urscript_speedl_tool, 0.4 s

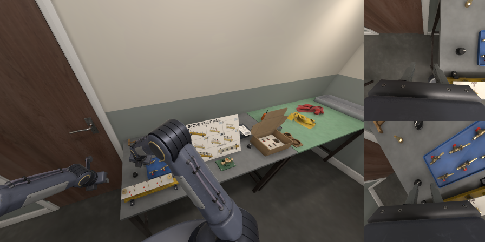R -247 674 415, -21 95 21, 97 24 -8, 31. L -438 673 308, -13 94 31, 97 5 25, 48. Base. Head -20 39. Camera 798, 0 62 78, 100 0 0

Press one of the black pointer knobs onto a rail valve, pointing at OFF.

speedl(in_tool([0.222, 0.112, 0.065, 0.04, 0.27, -1.21]), a=5) # right
rq_move(182) # right
speedl(in_tool([0.074, 0.220, 0.100, -0.42, 0.05, 1.01]), a=5) # left
rq_move(145) # left
set_base([0.000, 0.000, 0.000])
set_head([0.00, 0.00])
